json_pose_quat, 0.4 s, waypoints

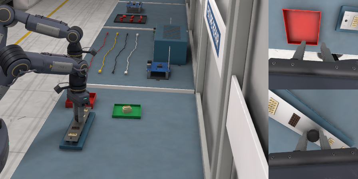R 484 -28 66, 0 0 -100, -48 88 0, 29. L 477 229 128, 0 0 -100, -21 -98 0, 40. Camera 470 -1727 886, 13 92 -38, 99 -13 3
{"right": {"position": [0.484, -0.028, 0.066], "rotation": [0.001, -0.245, 0.969, 0.001], "gripper": 0.029}, "left": {"position": [0.477, 0.229, 0.128], "rotation": [0.000, 0.994, -0.107, 0.001], "gripper": 0.040}}

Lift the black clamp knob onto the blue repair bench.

{"right": {"position": [0.484, -0.028, 0.067], "rotation": [0.000, -0.626, 0.780, 0.001], "gripper": 0.000}}
